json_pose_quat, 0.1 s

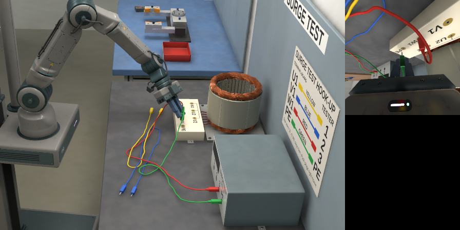R 614 56 100, 56 -35 -75, 54 84 0, 12. Base. Camera 676 -1637 1115, -5 85 -52, 100 8 5
{"arm": {"position": [0.614, 0.056, 0.100], "rotation": [0.341, 0.261, 0.898, -0.097], "gripper": 0.012}, "base": [0.000, 0.000, 0.000]}

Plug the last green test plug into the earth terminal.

{"arm": {"position": [0.620, 0.058, 0.099], "rotation": [0.347, 0.255, 0.897, -0.098], "gripper": 0.000}}
